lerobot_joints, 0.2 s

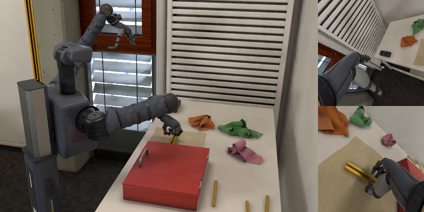R joints 102 19 -114 94 -110 91 -51, 572 -120 828, 0 0 -100, 61 -79 0, 10, tips 18 29 106, 18 65 108, 6 43 74, -10 40 66, -21 39 59. L joints 117 38 -55 72 73 -115 28, 542 281 1271, 0 0 -100, -100 0 0, 96, tips 15 12 123, 21 -106 124, 4 -106 125, -13 -107 122, -28 -104 102. Torso joints 575. Base. Camera -597 -1512 1747, 57 73 -38, 79 -61 0
{"right_j1.pos": 101.6, "right_j2.pos": 18.9, "right_j3.pos": -114.4, "right_j4.pos": 94.1, "right_j5.pos": -110.0, "right_j6.pos": 91.5, "right_j7.pos": -51.1, "right_grip.pos": 10, "right_thumb_x.pos": 17.7, "right_thumb_y.pos": 29.2, "right_thumb_z.pos": 106.5, "right_index_x.pos": 17.7, "right_index_y.pos": 64.7, "right_index_z.pos": 107.9, "right_middle_x.pos": 6.1, "right_middle_y.pos": 43.4, "right_middle_z.pos": 74.0, "right_ring_x.pos": -9.7, "right_ring_y.pos": 40.1, "right_ring_z.pos": 65.8, "right_little_x.pos": -21.0, "right_little_y.pos": 39.0, "right_little_z.pos": 59.5, "left_j1.pos": 117.4, "left_j2.pos": 37.6, "left_j3.pos": -55.0, "left_j4.pos": 72.0, "left_j5.pos": 72.6, "left_j6.pos": -114.8, "left_j7.pos": 28.2, "left_grip.pos": 100, "left_thumb_x.pos": 15.0, "left_thumb_y.pos": 12.0, "left_thumb_z.pos": 123.1, "left_index_x.pos": 21.1, "left_index_y.pos": -105.7, "left_index_z.pos": 124.2, "left_middle_x.pos": 4.0, "left_middle_y.pos": -106.2, "left_middle_z.pos": 125.3, "left_ring_x.pos": -12.6, "left_ring_y.pos": -106.9, "left_ring_z.pos": 121.5, "left_little_x.pos": -28.2, "left_little_y.pos": -104.4, "left_little_z.pos": 102.2, "t1.pos": 575.3, "forward.pos": 0.0, "left.pos": 0.0, "turn_left.pos": 0.0}

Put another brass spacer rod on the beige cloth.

{"right_j1.pos": 102.7, "right_j2.pos": 19.2, "right_j3.pos": -113.7, "right_j4.pos": 94.5, "right_j5.pos": -109.1, "right_j6.pos": 92.4, "right_j7.pos": -51.7, "right_grip.pos": 11, "right_thumb_x.pos": 17.6, "right_thumb_y.pos": 29.1, "right_thumb_z.pos": 106.3, "right_index_x.pos": 17.9, "right_index_y.pos": 64.6, "right_index_z.pos": 108.3, "right_middle_x.pos": 6.0, "right_middle_y.pos": 43.5, "right_middle_z.pos": 74.2, "right_ring_x.pos": -9.8, "right_ring_y.pos": 40.2, "right_ring_z.pos": 65.0, "right_little_x.pos": -20.7, "right_little_y.pos": 38.9, "right_little_z.pos": 59.5, "left_j1.pos": 117.4, "left_j2.pos": 37.6, "left_j3.pos": -55.0, "left_j4.pos": 72.0, "left_j5.pos": 72.6, "left_j6.pos": -114.8, "left_j7.pos": 28.2, "left_grip.pos": 100, "left_thumb_x.pos": 15.0, "left_thumb_y.pos": 12.0, "left_thumb_z.pos": 123.1, "left_index_x.pos": 21.1, "left_index_y.pos": -105.7, "left_index_z.pos": 124.2, "left_middle_x.pos": 4.0, "left_middle_y.pos": -106.2, "left_middle_z.pos": 125.3, "left_ring_x.pos": -12.6, "left_ring_y.pos": -106.9, "left_ring_z.pos": 121.5, "left_little_x.pos": -28.2, "left_little_y.pos": -104.4, "left_little_z.pos": 102.2, "t1.pos": 575.3, "forward.pos": 0.0, "left.pos": 0.0, "turn_left.pos": 0.0}
